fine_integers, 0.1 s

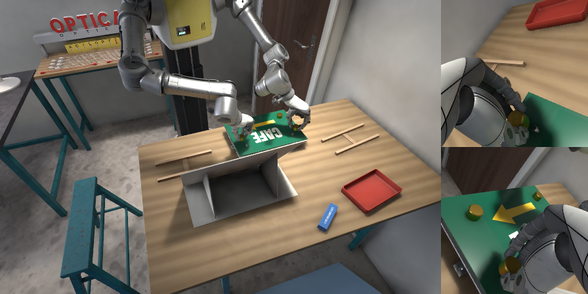R 641 -26 104, 1 -1 -100, -30 96 -1, 17, tips 16 34 134, 25 68 135, 6 67 134, -11 47 60. L 706 220 103, 0 0 -100, -68 -73 0, 18, tips 16 -33 134, 26 -66 135, 7 -68 135, -11 -47 60. Base. Camera 1284 -437 819, -63 30 -71, 47 88 -4
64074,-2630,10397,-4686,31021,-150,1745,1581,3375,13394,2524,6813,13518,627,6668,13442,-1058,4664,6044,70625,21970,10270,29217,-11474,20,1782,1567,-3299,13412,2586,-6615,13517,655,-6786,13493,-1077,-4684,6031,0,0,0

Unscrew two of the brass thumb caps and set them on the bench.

62520,-3560,10365,-2224,31323,-6,261,1381,5275,12794,2331,5580,13118,608,5925,13087,-1056,4671,6045,70542,23038,10340,28795,-12487,7,250,1564,-5385,12716,2452,-5779,13248,611,-5749,13034,-1076,-4692,6033,12,15,1
